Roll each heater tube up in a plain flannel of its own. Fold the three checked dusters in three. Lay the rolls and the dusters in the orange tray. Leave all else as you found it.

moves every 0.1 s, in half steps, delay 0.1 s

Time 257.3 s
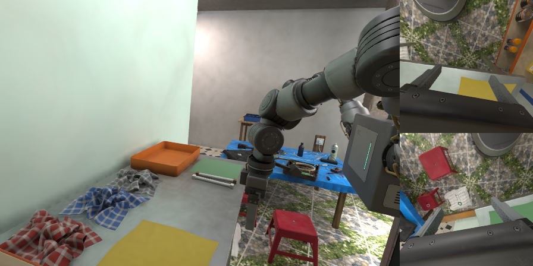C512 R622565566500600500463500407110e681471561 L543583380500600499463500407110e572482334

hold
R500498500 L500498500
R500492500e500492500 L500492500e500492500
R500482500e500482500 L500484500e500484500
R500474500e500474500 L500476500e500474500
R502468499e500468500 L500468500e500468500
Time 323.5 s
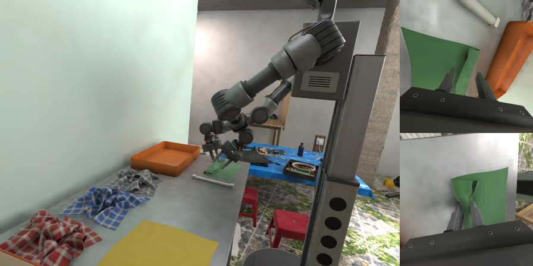C512 R534610556538592488587460472019e586534555 L531601521446582518422443526046e526516466

L487494505491500471500
L486494508490500470500
L486496508489500468500
L490496506492500475500e492492497
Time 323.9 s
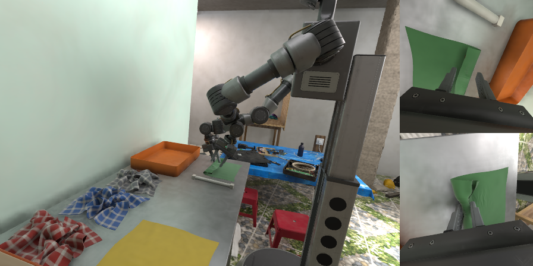C512 R534610556538592488587460472019e586534555 L528599522468594511411466529046e521510465

L495498504497500488500e510524483
R500500500 L500500500499500496500e526548472
Le536556471
Le540556475
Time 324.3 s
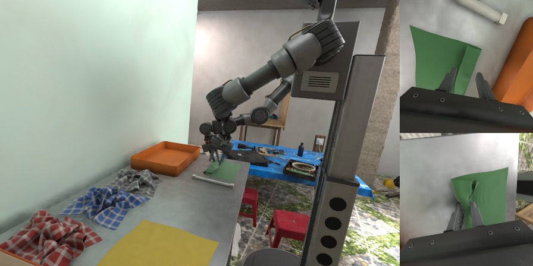C512 R534610556538592488587460472019e586534555 L527599523476597508408475530046e525517460

Le543554478
Le546552481
Le548548485
Le551546488
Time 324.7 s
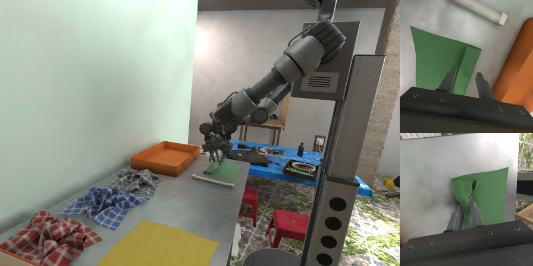C512 R534611556538592488587460472019e586534555 L527599523476597508408475530046e534528456

Le552544490
Le555540491
Le555538493
Le553534494
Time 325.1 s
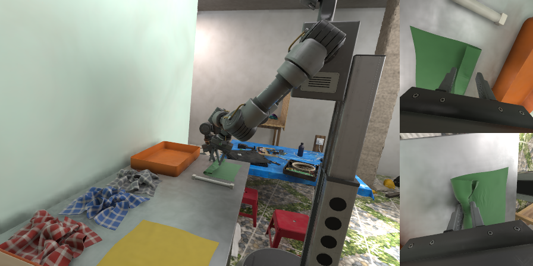C512 R534610556538592488587460472019e586534555 L527599523476597508408475530046e543535455

Le551530492
L500498500501500502504e548526489
L494498502498500494500e542518513
L489498504493498481500e538504552
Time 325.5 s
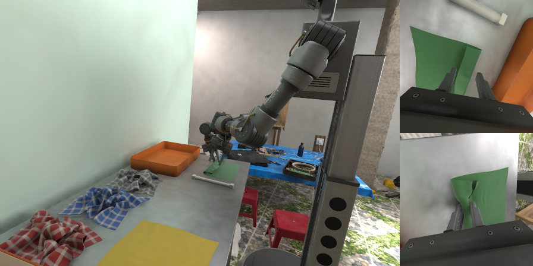C512 R534610556538592488587460472019e586534555 L527599523477597508408475530046e556542455

L487500505491500471500e528490575
L490502506490500470500e510478578
L490504508489500468500e481464570
L489504509488500466500e454452557
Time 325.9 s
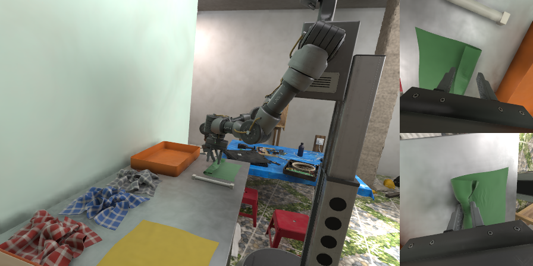C512 R534610556538592488587460472019e586534555 L524599524494600502405494531050e559540467

L488506507488500464500e443446545
L488510507488500464500e433440536
L489512509489500468500
L490510508491500471500
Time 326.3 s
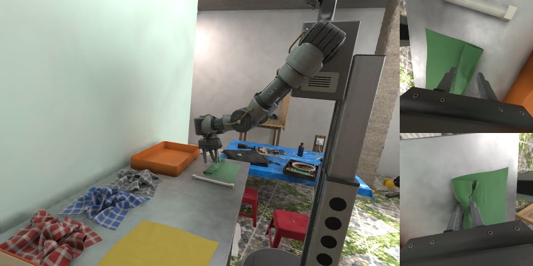C512 R534610556538592488587460472019e586534555 L522601526523597492408525530050e544525479

L491508504493500477500
L494506502496500484500
L497506499496500491500
hold
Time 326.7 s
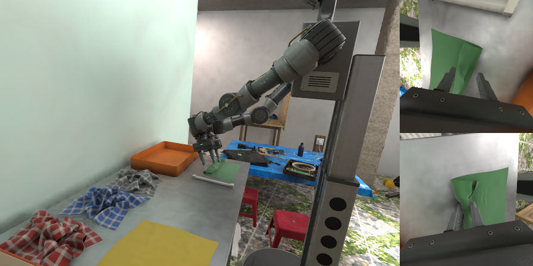C512 R534610556538592488587460472019e586534555 L520603527538592488413540528050e536514484

hold
hold
L502504499
L504508499
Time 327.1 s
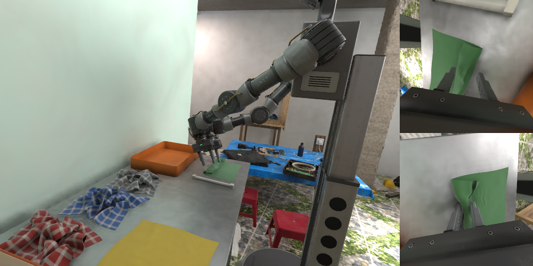C512 R534610556538592488587460472019e586534555 L520603526539591487413541528050e536514484

L506512500
L506516500
L506518498e512516497
L507518497500500500497e515520494
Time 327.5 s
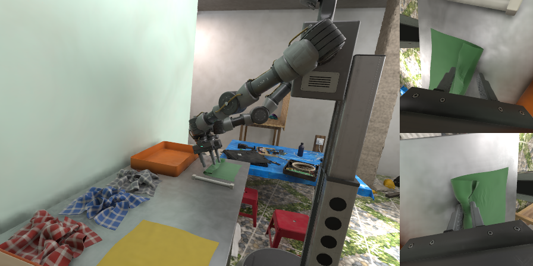C512 R534610556538592488587460472019e586534555 L521606526539591487413541528050e538516484

L507516497
L506512500
L506508498501500502497
L506506498
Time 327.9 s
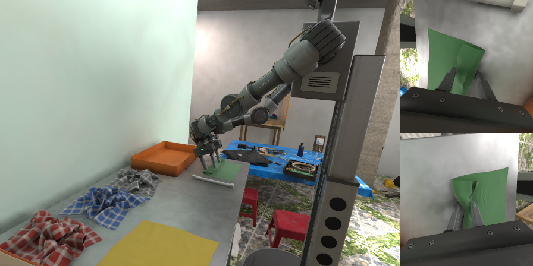C512 R534610556538592488587460472019e586534555 L523609526539591487413541528044e539518483

L504506499500500500497
L504504500
L506504498500500500497
hold
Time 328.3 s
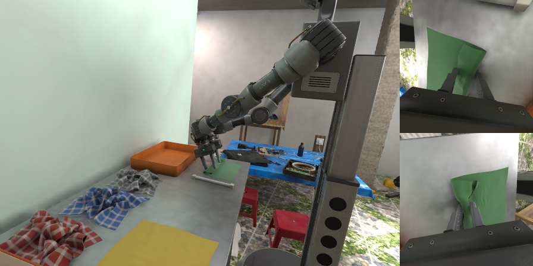C512 R534610556538592488587460472019e586534555 L523610525538592487413540528037e540519483

L506504498499500498497
hold
L506504498499500498497
hold
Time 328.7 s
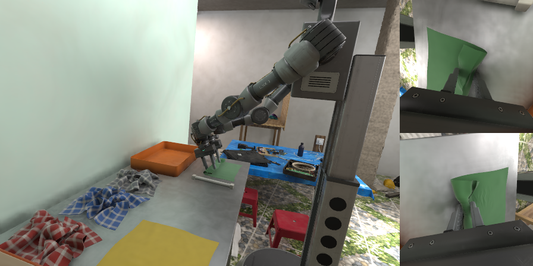C512 R534610556538592488587460472019e586534555 L524610525538591487413540528031e540519483

L506502498500500500497
hold
L502502499500500500497
hold
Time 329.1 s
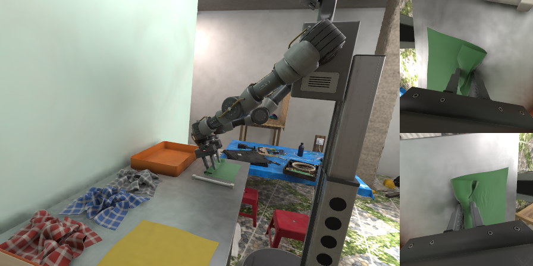C512 R534610556538592488587460472019e586534555 L524610525538592487413540528028e540520483

hold
hold
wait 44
L502500499499500498497
hold
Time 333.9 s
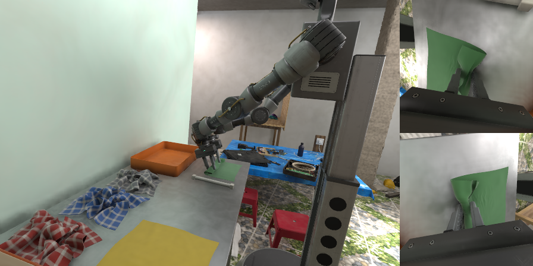C512 R534610556538592488587460472019e586534555 L524611525538591487413540528025e540519483

hold
hold
L501500502500500500497
hold
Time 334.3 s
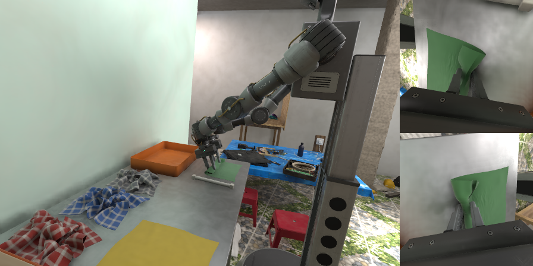C512 R534610556538592488587460472019e586534555 L524611525539591487413541528020e540519483

L498500501500500500497
hold
hold
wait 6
Re499500509
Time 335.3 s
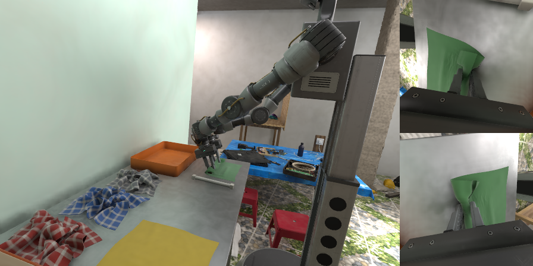C512 R534610556538592488587460472019e586534555 L524611525539591487413541528019e540519483

R500500500501500502500 L500500500501500504500
R501500502503500512500 L500498500505500513500
R502498499506500521500 L502498499508500520500
R504498499510500530500 L503498497509500529500
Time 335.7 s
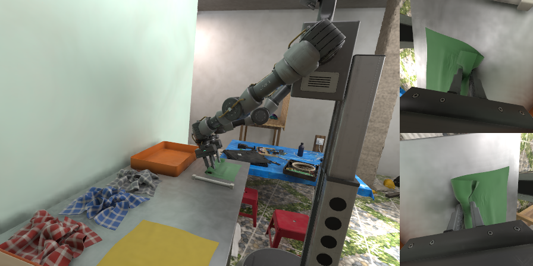C512 R534610556535593489588463471019e589536556 L524611525535593489412537529019e542522481

R504498499512500534500 L503498497510500535500
R504498500511500532500 L504498499512500534500
R503498501508500531500 L501498497510500530500
R503500501508500531500 L499500498510500530500
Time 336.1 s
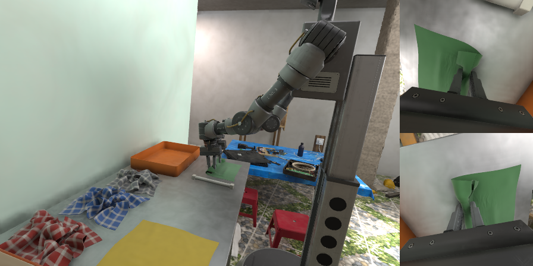C512 R535610556510599497595489469019e608546555 L525610525510599497405510531019e555537468

R502500499510500530500 L499500498510500530500
R502500499512500530500 L501500497510500530500
R503498501510500530500 L502498499510500530500
R503500501509500529500 L500500500510500530500
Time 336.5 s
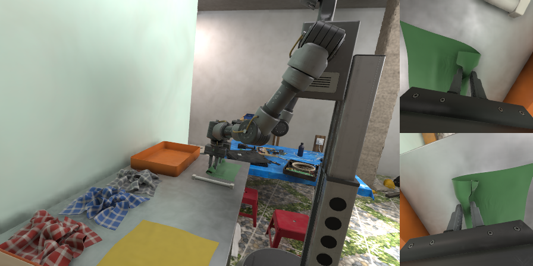C512 R535609556487599504594513469019e621550560 L525610525488599504406487531019e557542455

R502500499509500529500 L500500500510500530500
R500500500510500530500 L500500500510500530500
R502500499510500530500 L502500499509500529500
R502500499508500531500 L502500499509500529500
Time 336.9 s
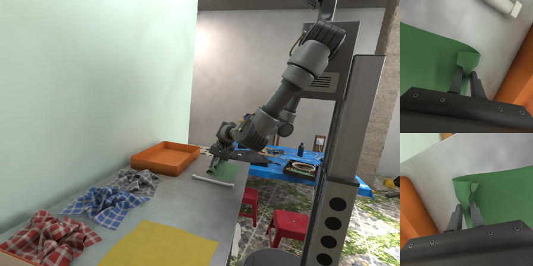C512 R535609556466593512589536471019e629550572 L525609525466593511411464529019e548540445

R502502499508498531500 L503502501510500530500
R502502499510498530500 L503502501512500530500
R502502499510500530500 L503502501512500530500
R502500499511500532500 L502500499511500532500
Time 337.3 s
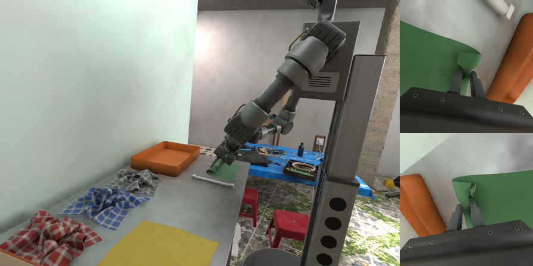C512 R536609556446582517578557474019e631548582 L526610525446583518421444525019e537532448

R501498497511500532500 L502498499512500534500
R502498499510500530500 L504496499510500530500
R502500499507500523500 L502498499507500523500
R500500500504500511500 L500500500503500512500
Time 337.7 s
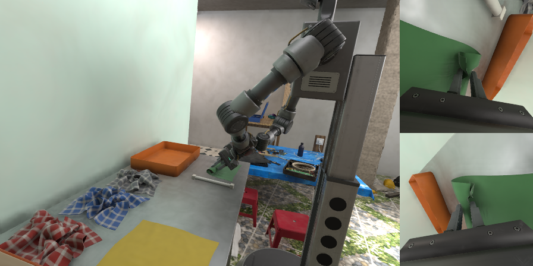C512 R536609555429567523563575479019e633548581 L526609525429567523436426521019e533525460

hold
hold
hold
R502502499500500500500
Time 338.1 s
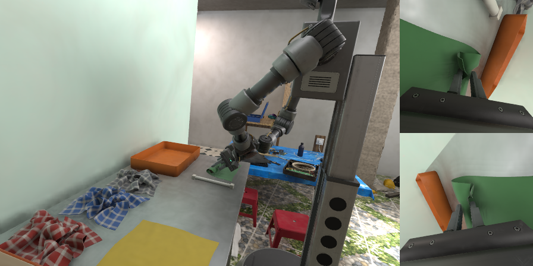C512 R536609555427564524561577480019e633549581 L526609525427564524439423520019e533525461

R502502499500500500505 L500500500500500500505
R500500500 L500498500
R500500500500500500510 L500496500500500500510
R500498500 L504498499
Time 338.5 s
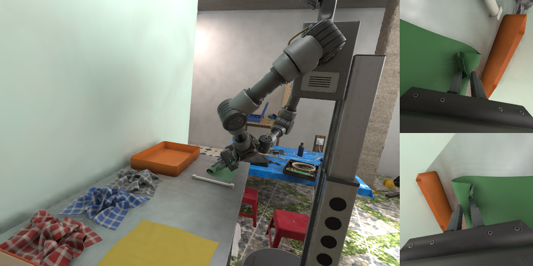C512 R536608555427564524560577480026e633548581 L526608525427564524439423520028e533525461

R504502499501500497505 L501500497500500500504
R504500500 L502496499
R508500499499500496500 L506496498499500496500
R516496496497500493500 L513494495497500493500
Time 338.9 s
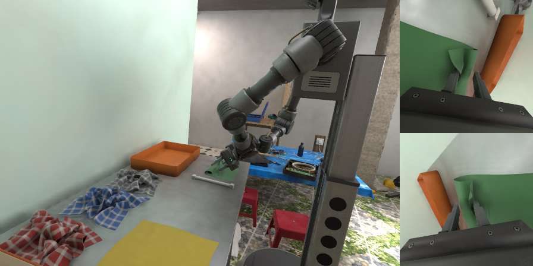C512 R537607555427564524561577480033e634549581 L527607524427564524439423520033e532525461

R519494493496500491504 L519494493496500491504
R513492495496500489500 L517494495497500488500
R507492497496500484500e493494516 L510492498496500484500
R502490499494500479500 L503492501494500479500
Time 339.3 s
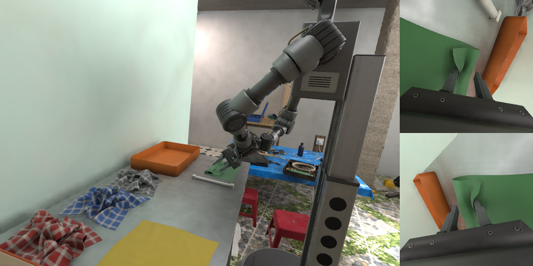C512 R540606554432570522566572478037e634548583 L530606523432570522433429522037e532527455

R499492498491500473504 L501492502492500475504
R497492499490500470500 L500490500491500471500
R498490501489500468500 L498488501489500468500
R500488500488500466500 L496490500488500466500
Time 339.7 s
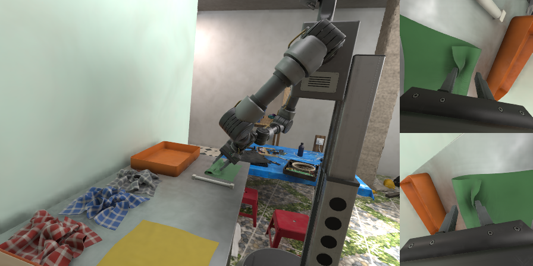C512 R540604554447583517579555474041e633548583 L530604524448584517421445526041e542537442

R501492502489500468500 L496492500492500469500
R503496501494498479500 L495496498494498481500e551526508
R502500499497498493500 Le499500513
L496498501e475488512
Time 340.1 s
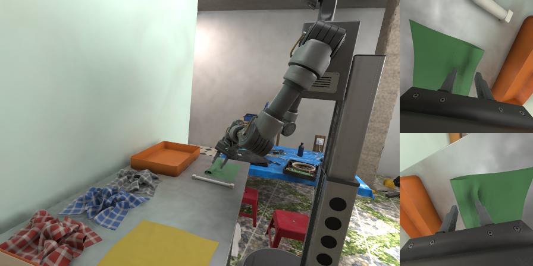C512 R540603554464592512588538472041e633550573 L530603523464593512412462529041e554543442

Le473484513
Le472484516
Le473484518
Re500502494
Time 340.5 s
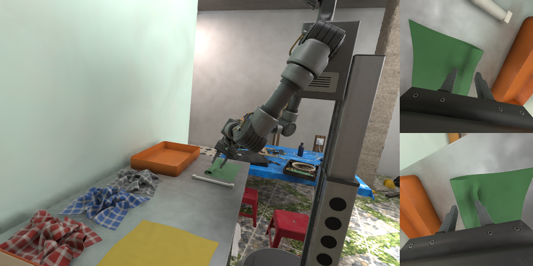C512 R540603554464592511588538471041e633550573 L530603523463592512412462529041e548540445

Re501504480
Re504506473
R499500498500500500505e501504470 L500498500499500498505e497498503
R498498501497500488500e485502463 L498496501497500488500e522508517
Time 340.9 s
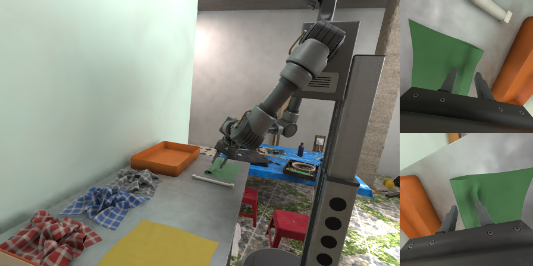C512 R540603554464593511588538471041e634551568 L530603523464593512412462529041e547540446

R498496501491500473500 L496496501492500475500
R498498501491500467500 L497500499488500466500
R496500501490500465500 L497502499488500466500
R495500504488500466500 L496502501488500466500e537494582
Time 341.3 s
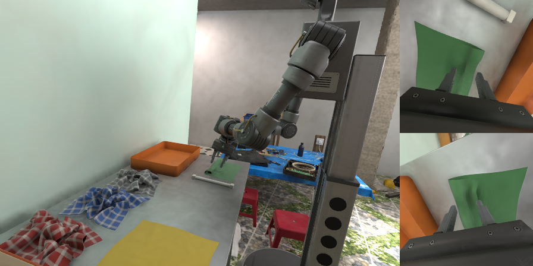C512 R540603554481598506593520470046e625551559 L529602523482598507407481530046e558543457

R493502503488502464500 L494504502486500465500
R491504504489500463500 L493506503485500463500
R488502503489500463500 L489502504488500464500
R486502503488500464500 L487502505488500466500e446450548
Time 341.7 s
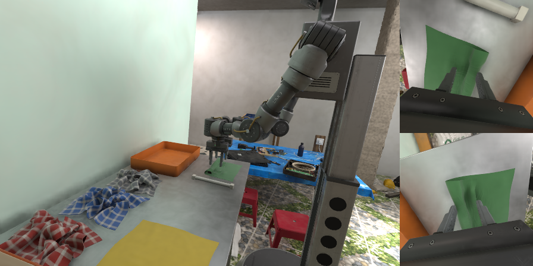C512 R538603555508600497595492469046e609546555 L528603524508600497405509531046e555535473

R486504503488500466500 L489504504489500468500e441446537
R488504503490500470500 L489502504490500470500e437442530
R491502504492500475500 L490502502492500475500e443442525
R493500503495500483500 L492502501493500481500
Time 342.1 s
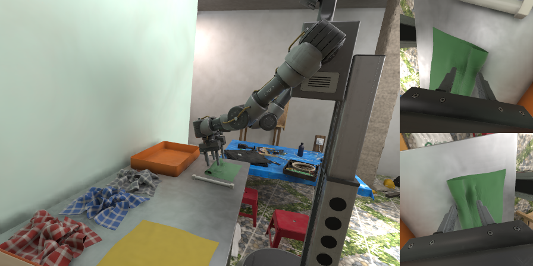C512 R536604556529595490591469471046e596540554 L526604525529595491410531530046e545526479

R496500501497500488500 L494502500496500489500
hold
R500500500499500498500
L502500499500500500500
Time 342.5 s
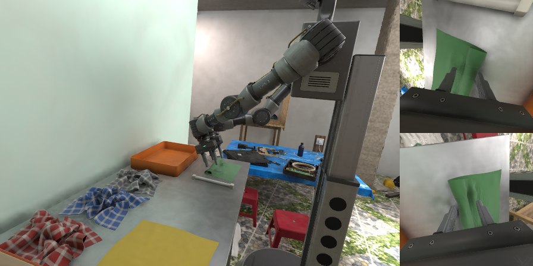C512 R534604556538591487587460472046e588535555 L524604525539591487413541529046e539518482

hold
hold
R497500503501502502500 L494500500501500502500
R492500507501502504506 L488500503501502504506
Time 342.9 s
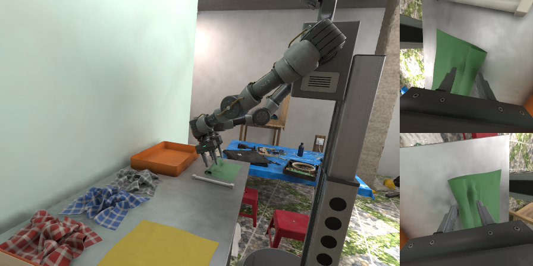C512 R534604556539591487587459472046e588535555 L524604525539591487413541529046e539518482

R487500512501502504500 L480500504501502504500
R482502514502502506500 L476502505501502504500
R484504513502504506500 L476504505502504506500
R487504510 L481504506502504506500
